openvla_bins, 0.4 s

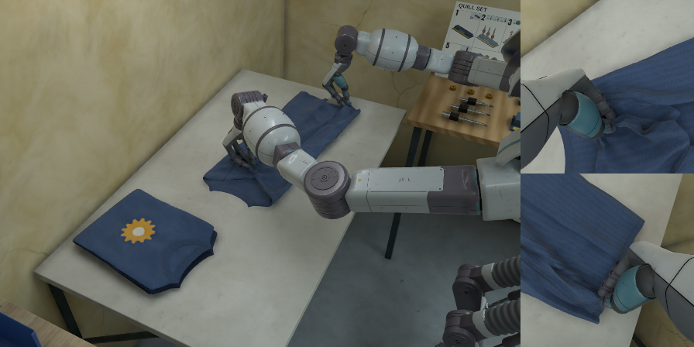R 330 -283 2067, 47 84 29, -67 12 73, 0, tips 20 47 154, 31 61 154, 6 61 154. L -39 -41 1796, 40 78 48, 83 -9 -55, 0, tips 22 -47 154, 31 -66 155, 6 -62 155. Base. Camera 1989, -1 -75 -66

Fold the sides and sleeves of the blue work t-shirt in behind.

127 128 129 128 128 128 0 127 118 131 128 137 131 128 135 129 128 128 128 128 128 128 0 127 137 131 128 120 130 128 121 129 128 128 128
